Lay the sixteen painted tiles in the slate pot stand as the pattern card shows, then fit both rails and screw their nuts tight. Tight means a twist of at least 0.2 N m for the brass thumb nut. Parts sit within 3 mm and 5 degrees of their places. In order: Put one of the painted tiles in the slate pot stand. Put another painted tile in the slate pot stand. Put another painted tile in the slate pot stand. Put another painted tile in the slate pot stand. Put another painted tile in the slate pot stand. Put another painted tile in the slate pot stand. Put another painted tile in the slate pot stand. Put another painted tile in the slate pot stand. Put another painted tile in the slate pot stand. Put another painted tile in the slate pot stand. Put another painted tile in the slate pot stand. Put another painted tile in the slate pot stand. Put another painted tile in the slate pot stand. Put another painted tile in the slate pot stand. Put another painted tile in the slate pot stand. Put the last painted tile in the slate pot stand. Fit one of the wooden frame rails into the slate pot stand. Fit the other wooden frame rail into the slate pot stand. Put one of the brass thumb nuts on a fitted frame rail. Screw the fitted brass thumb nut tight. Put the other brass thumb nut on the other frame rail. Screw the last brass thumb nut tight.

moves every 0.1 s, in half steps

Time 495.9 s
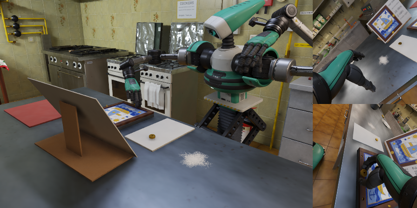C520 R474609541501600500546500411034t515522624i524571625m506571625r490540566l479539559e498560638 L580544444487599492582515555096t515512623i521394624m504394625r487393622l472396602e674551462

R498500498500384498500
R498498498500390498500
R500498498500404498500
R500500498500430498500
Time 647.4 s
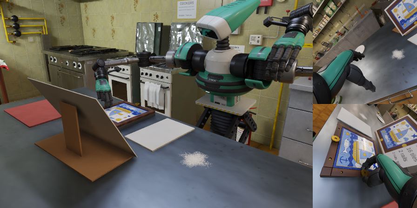C520 R436609542502600498537498407015t507533623i525561624m509566625r490541557l478540552e482561622 L594544426490599489569515571096t515512623i521394624m504394625r487393622l472396602e682551464

R498496499500498500500t505509498i499497499m499495498r500500501l500500501
R498496499500496500500t499500500i501500500m501500500
R499496498500488500500t499499500i500501500m501501500
R499496498499474502500t499499500i500501500m500502500
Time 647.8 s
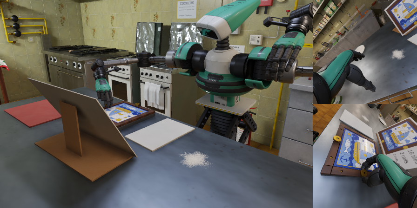C520 R435609542503600498544497410020t507531623i526563625m509567625r490540559l478540553e481562621 L594544426490599489569515571096t515512623i521394624m504394625r487393622l472396602e682551464

R498498499499452502500t500498500i500502500m500502500
R498498499502434501500t501494500i500506500m500505500r500500501l500500501
R501500498502436501500t505491500i500509500m499505500r500500503l501499502
R501500498500446500500t506493501i498508501m498502500r500500504l501498503
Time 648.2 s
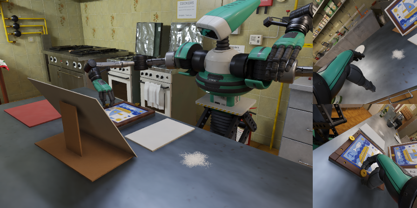C520 R435609542502600499577497437033t509524623i526570625m508572625r490540561l479539555e476565609 L594544426490599489569515571096t515512623i521394624m504394625r487393622l472396602e682551464

R500500500500440500500t506497501i498503501r500500504
R500498500502432501500r500501503l500500502e482494426
R500498500502454499500m499499500r500500502
R500498500502482499500t502500500r500500502l500500501
